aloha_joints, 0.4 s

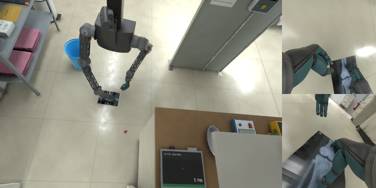R joints 23 10 -71 46 86 -34 -88, 347 8 4, 0 2 -100, -5 100 2, 96, tips 15 -28 114, 21 117 117, 4 124 117, -12 117 115. L joints -43 15 -19 101 -9 -27 147, 219 138 90, 59 -66 -47, 1 -58 81, 16, tips 15 -31 124, 21 -62 126, 4 -63 125, -13 -62 122. Torso joints 20. Base. Camera 1106 244 1910, -43 6 -90, -16 98 15
[-0.752, 0.256, -0.337, 1.769, -0.165, -0.470, 2.571, 0.17, 0.015, -0.031, 0.124, 0.021, -0.062, 0.126, 0.004, -0.063, 0.125, -0.013, -0.062, 0.122, 0.406, 0.166, -1.232, 0.809, 1.509, -0.595, -1.528, 1.00, 0.015, -0.028, 0.114, 0.021, 0.117, 0.117, 0.004, 0.124, 0.117, -0.012, 0.117, 0.115, 0.020, 0.000, 0.000, 0.000]

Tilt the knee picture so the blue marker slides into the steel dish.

[-0.754, 0.256, -0.337, 1.772, -0.166, -0.471, 2.571, 0.17, 0.015, -0.031, 0.124, 0.021, -0.062, 0.126, 0.004, -0.062, 0.125, -0.013, -0.062, 0.122, 0.406, 0.178, -1.244, 0.830, 1.489, -0.593, -1.494, 1.00, 0.016, -0.004, 0.123, 0.020, 0.099, 0.124, 0.004, 0.108, 0.121, -0.012, 0.115, 0.117, 0.020, 0.000, 0.000, 0.000]
